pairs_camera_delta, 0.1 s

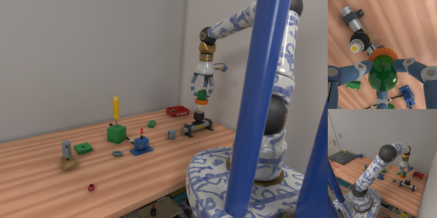R 175 -71 1062, -5 94 34, -41 30 -86, 35, tips 0 -24 146, 22 13 146, -23 13 146. Base. Camera 506, 4 -94 -34

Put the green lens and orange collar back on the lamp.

position x=+5 y=-9 z=+44 rotation rx=+0.6 ry=-6.1 rz=-2.2 grip=-15 thumb thumb_x=+0 thumb_y=+20 thumb_z=-9 index index_x=-25 index_y=-14 index_z=-14 middle middle_x=+25 middle_y=-14 middle_z=-14 | base forward=+0 left=+0 turn_left=+0.0
